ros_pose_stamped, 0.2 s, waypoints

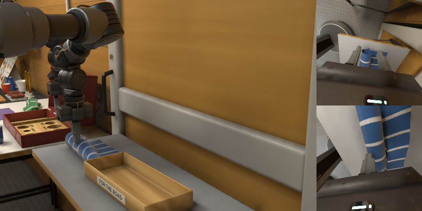R 483 5 63, 0 0 -100, 96 -30 0, 0. L 552 164 118, 1 0 -100, 96 -30 1, 46. Base. Camera -243 -1044 462, 72 66 -22, 67 -74 -2
right_pose: {position: {x: 0.4835, y: 0.0047, z: 0.0630}, orientation: {x: 0.805, y: 0.594, z: 0.001, w: 0.001}}
right_gripper: {position: 0.0000}
left_pose: {position: {x: 0.5520, y: 0.1640, z: 0.1184}, orientation: {x: 0.805, y: 0.593, z: 0.002, w: 0.003}}
left_gripper: {position: 0.0465}
base: {forward: 0.0000, left: 0.0000, turn_left: 0.000}

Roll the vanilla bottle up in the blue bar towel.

right_pose: {position: {x: 0.5133, y: -0.0051, z: 0.0662}, orientation: {x: 0.805, y: 0.593, z: 0.002, w: 0.002}}
right_gripper: {position: 0.0002}
left_pose: {position: {x: 0.5523, y: 0.1639, z: 0.1182}, orientation: {x: 0.805, y: 0.593, z: 0.002, w: 0.003}}
base: {forward: -0.0001, left: 0.0000, turn_left: 0.000}
